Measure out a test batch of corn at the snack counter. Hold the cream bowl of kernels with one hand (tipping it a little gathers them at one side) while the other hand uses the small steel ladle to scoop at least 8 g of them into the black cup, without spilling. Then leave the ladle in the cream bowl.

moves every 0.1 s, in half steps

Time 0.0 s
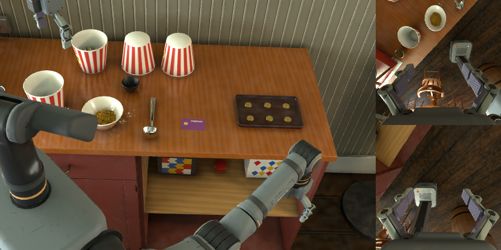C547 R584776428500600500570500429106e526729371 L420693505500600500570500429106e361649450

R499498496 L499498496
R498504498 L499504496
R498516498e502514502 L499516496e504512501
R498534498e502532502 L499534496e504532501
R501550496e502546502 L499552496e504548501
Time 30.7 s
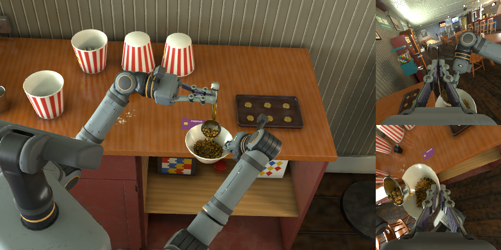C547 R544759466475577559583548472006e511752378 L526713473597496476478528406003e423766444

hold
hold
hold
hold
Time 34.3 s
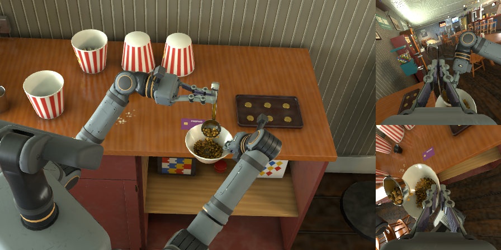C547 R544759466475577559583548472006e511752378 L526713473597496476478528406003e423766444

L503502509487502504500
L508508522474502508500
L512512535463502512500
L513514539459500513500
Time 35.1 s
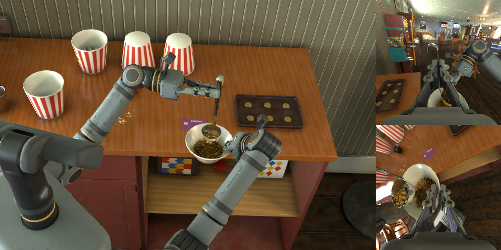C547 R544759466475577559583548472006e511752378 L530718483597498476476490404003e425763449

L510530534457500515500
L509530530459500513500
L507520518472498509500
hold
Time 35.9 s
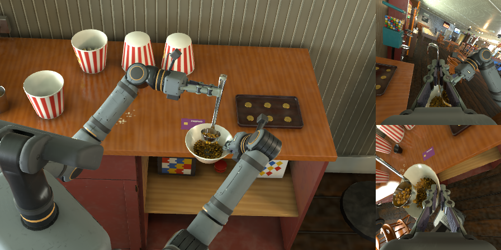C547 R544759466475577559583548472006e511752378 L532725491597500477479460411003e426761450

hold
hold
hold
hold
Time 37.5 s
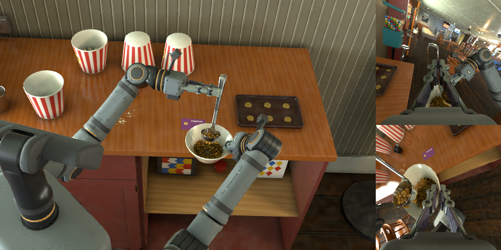C547 R544759466475577559583548472006e511752378 L532725491597500477479460411003e426761450

hold
hold
hold
hold
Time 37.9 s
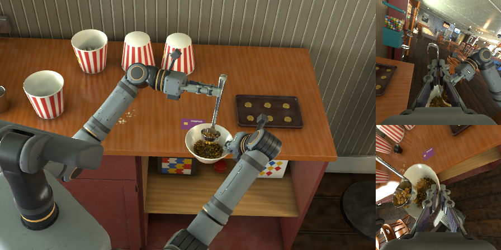C547 R544759466475577559583548472006e511752378 L532725491597500477479460411003e426761450

hold
hold
hold
hold
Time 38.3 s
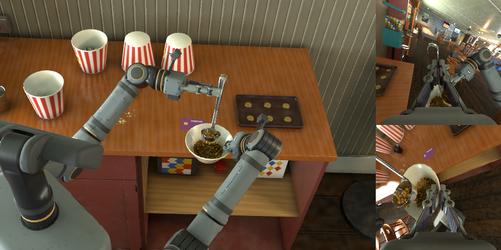C547 R544759466475577559583548472006e511752378 L532725491597500477479460411003e426761450

hold
hold
hold
hold
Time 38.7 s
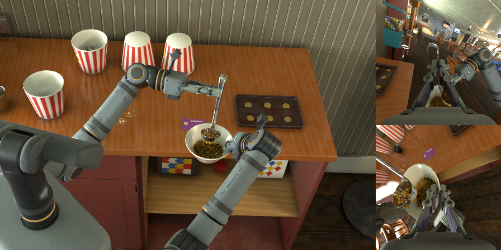C547 R544759466475577559583548472006e511752378 L532725491597500477479460411003e426761450

hold
hold
hold
hold
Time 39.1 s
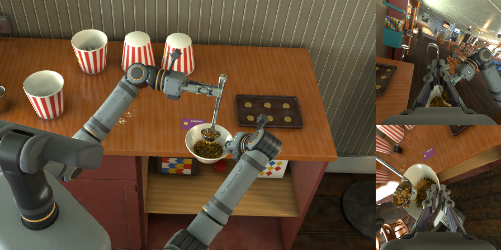C547 R544759466475577559583548472006e511752378 L532725491597500477479460411003e426761450

hold
hold
hold
hold
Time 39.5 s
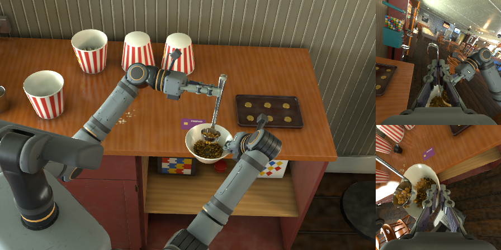C547 R544759466475577559583548472006e511752378 L532725491597500477479460411003e426761450

hold
hold
hold
hold
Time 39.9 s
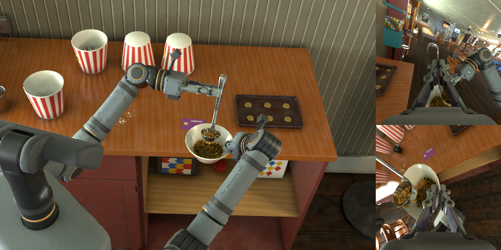C547 R544759466475577559583548472006e511752378 L532725491597500477479460411003e426761450

hold
hold
hold
hold
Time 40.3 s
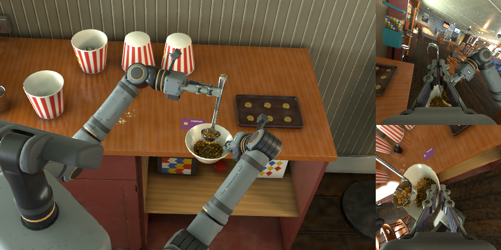C547 R544759466475577559583548472006e511752378 L532725491597500477479460411003e426761450

hold
hold
hold
L484486520502496500500
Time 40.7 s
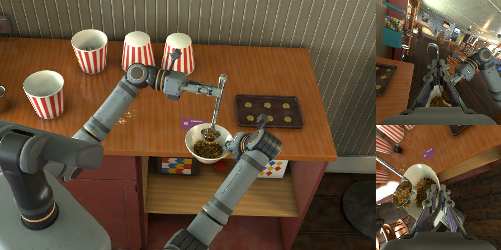C547 R544759466475577559583548472006e511752378 L532725491597500477479460411003e426761450

L468476543504492501500
L454468563508490501500
L447470568508488501500
L445470569510486502500
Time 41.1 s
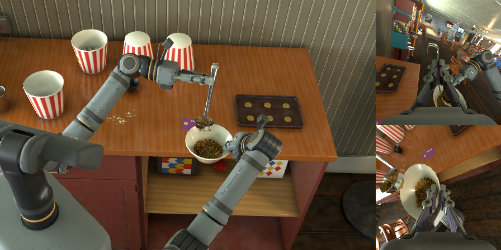C547 R544759466475577559583548472006e511752378 L525721501598502482484463409003e421757457

L443474567509482504500
L442478565511482504500
L438484564512480502500
L436490562512480502500
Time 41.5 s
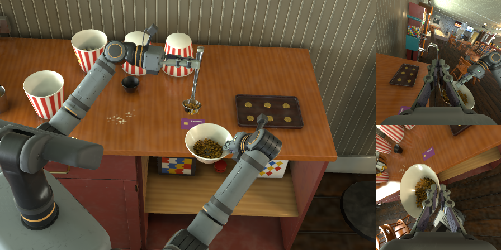C547 R544759466475577559583548472006e511752378 L515717513600505493495469405003e411752462

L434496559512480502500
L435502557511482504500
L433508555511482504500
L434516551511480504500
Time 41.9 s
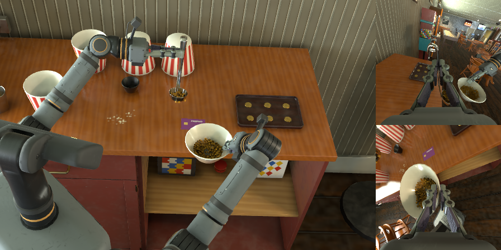C547 R544759466475577559583548472006e511752378 L503718525600508505506476403003e400749465

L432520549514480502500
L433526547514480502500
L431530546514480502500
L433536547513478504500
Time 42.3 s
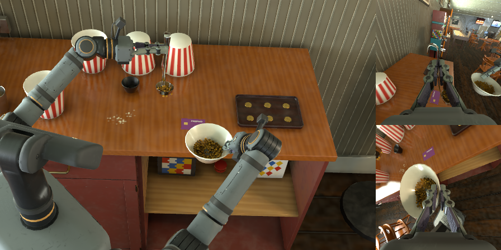C547 R544759466475577559583548472006e511752378 L491723534598508518519484403003e386746464

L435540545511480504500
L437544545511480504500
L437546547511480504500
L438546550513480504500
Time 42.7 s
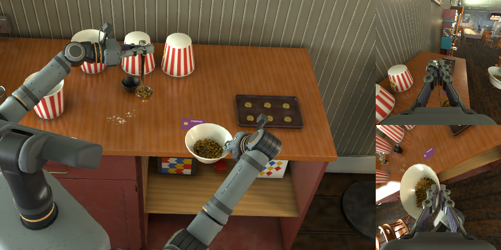C547 R544759466475577559583548472006e511752378 L480730542595509529530491405001e376742462

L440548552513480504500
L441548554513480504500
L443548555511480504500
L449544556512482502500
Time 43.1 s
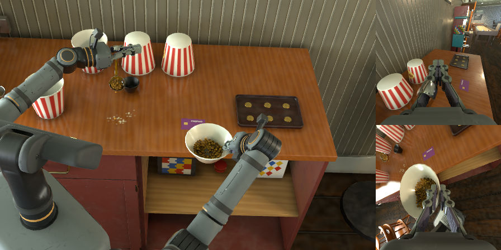C547 R544759466475577559583548472006e511752378 L469740554590508542542501409000e373742461

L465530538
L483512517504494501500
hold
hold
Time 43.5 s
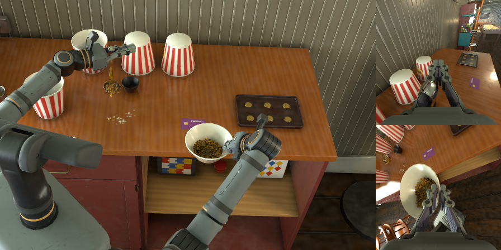C547 R544759467475577558583548472006e511752378 L464744560588507547547504412000e375743461

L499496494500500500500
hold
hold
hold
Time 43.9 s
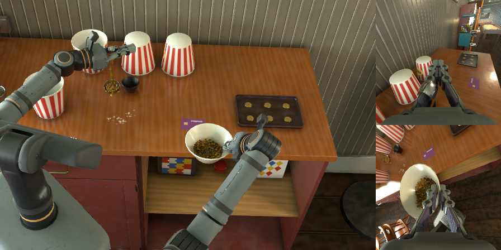C547 R544759466475577559583548472006e511752378 L464744560588507547547504412000e375743461

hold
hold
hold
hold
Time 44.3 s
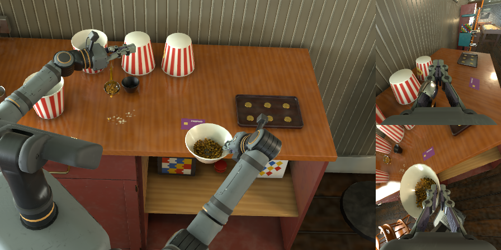C547 R544759466475577559583548472006e511752378 L464744560588507547547504412000e375743461

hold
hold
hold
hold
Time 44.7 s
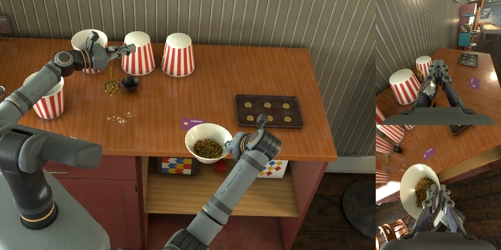C547 R544759466475577559583548472006e511752378 L464744560588507547547504412000e375743461

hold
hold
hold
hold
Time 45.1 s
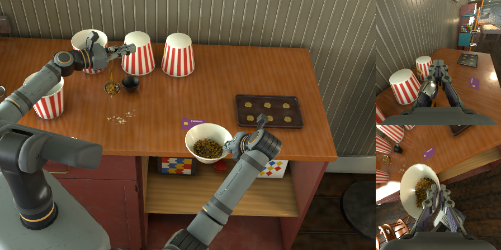C547 R544759466475577559583548472006e511752378 L464744560588507547547504412000e375743461

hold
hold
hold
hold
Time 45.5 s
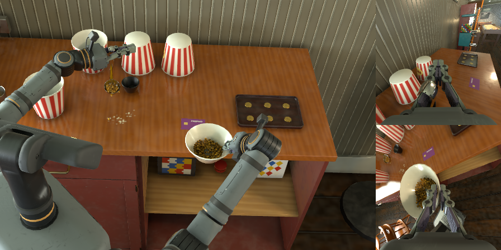C547 R544759466475577559583548472006e511752378 L464744560588507547547504412000e375743461

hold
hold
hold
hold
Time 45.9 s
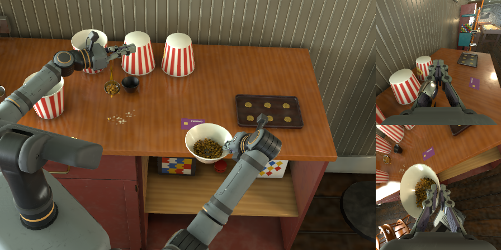C547 R544759466475577559583548472006e511752378 L464744560588507547547504412000e375743461

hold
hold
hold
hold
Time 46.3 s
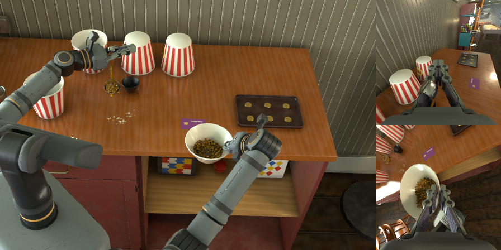C547 R544759466475577559583548472006e511752378 L464744560588507547547504412000e375743461

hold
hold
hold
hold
